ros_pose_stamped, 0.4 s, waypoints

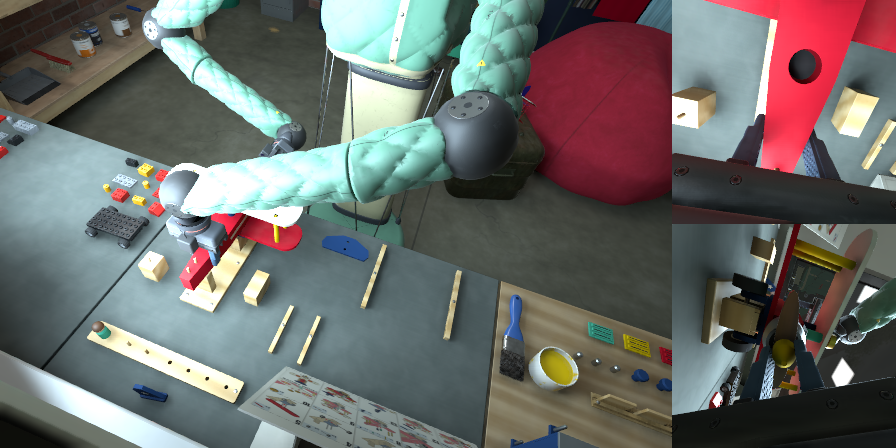R 455 -194 111, 100 1 -1, 0 52 86, 25. L 718 -195 112, 0 0 -100, 0 100 0, 40. Base. Camera 1080 187 854, -60 -15 -78, -35 93 9
right_pose: {position: {x: 0.4548, y: -0.1944, z: 0.1109}, orientation: {x: 0.346, y: 0.619, z: 0.348, w: 0.612}}
right_gripper: {position: 0.0246}
left_pose: {position: {x: 0.7183, y: -0.1950, z: 0.1125}, orientation: {x: -0.001, y: -1.000, z: 0.000, w: 0.000}}
left_gripper: {position: 0.0397}
base: {forward: 0.0000, left: 0.0000, turn_left: 0.000}

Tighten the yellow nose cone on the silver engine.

right_pose: {position: {x: 0.4547, y: -0.1943, z: 0.1114}, orientation: {x: 0.256, y: 0.662, z: 0.258, w: 0.655}}
right_gripper: {position: 0.0346}
left_pose: {position: {x: 0.7183, y: -0.1951, z: 0.1117}, orientation: {x: -0.001, y: -1.000, z: 0.000, w: 0.000}}
left_gripper: {position: 0.0000}
